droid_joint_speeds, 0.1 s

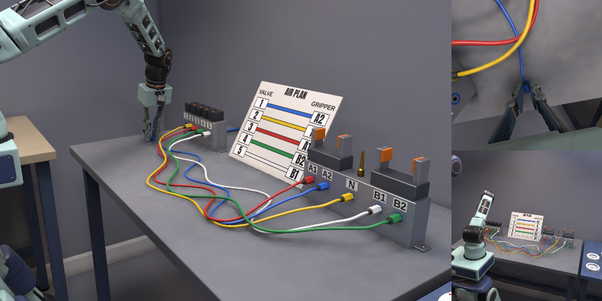R joints -8 58 30 78 -15 44 -61, 555 332 24, -3 26 -97, -100 -10 1, 15. Torso joints 393. Base. Camera 19 -992 422, 51 80 -31, 84 -54 0

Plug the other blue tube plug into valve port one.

[0.02, -0.13, 0.02, 0.04, 0.04, 0.07, 0.05, 1.00, 0.000, 0.000, 0.000, 0.00]
